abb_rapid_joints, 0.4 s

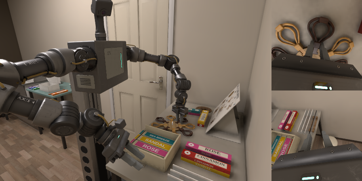R joints -1 91 -41 134 2 -36 -98, 434 -417 1049, 76 14 -64, 18 -98 0, 36. L joints 77 28 -117 87 -57 -9 28, 503 249 855, 0 0 -100, 86 -51 0, 21. Torso joints 875. Base. Camera 584 -793 1423, -36 88 -30, 93 37 -4
T_ROB_R: MoveAbsJ [-0.6,90.7,-41.1,134.3,2.0,-35.8,-97.7], vmax, fine, tool0;
T_ROB_R: g_MoveTo 35.7;
T_ROB_L: MoveAbsJ [77.3,28.4,-116.7,86.8,-56.7,-9.2,27.7], vmax, fine, tool0;
T_ROB_L: g_MoveTo 21.1;
Set_torso [875.4];
Set_base [0.0,0.0,0.0];

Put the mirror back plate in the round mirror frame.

T_ROB_L: MoveAbsJ [77.7,28.7,-116.6,87.4,-57.1,-9.2,27.9], vmax, fine, tool0;
T_ROB_L: g_MoveTo 42.7;
